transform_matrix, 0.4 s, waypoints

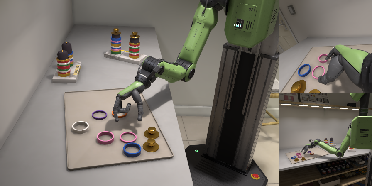R 661 -186 863, 50 45 -74, 67 -74 0, 44, tips 15 6 124, 15 87 126, 6 43 74, -10 40 66. Base. Camera 1401 349 1450, -74 -49 -47, -57 82 5
matrix: 0.548 0.670 0.501 0.661 0.494 -0.742 0.453 -0.186 0.675 -0.001 -0.738 0.863; gripper: 0.044; thumb: 0.015 0.006 0.124; index: 0.015 0.087 0.126; middle: 0.006 0.043 0.074; ring: -0.010 0.040 0.066
base: 0.000 0.000 0.000

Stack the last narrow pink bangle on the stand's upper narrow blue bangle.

matrix: 0.535 0.690 0.488 0.674 0.508 -0.724 0.466 -0.175 0.675 -0.001 -0.738 0.856; middle: 0.006 0.043 0.075
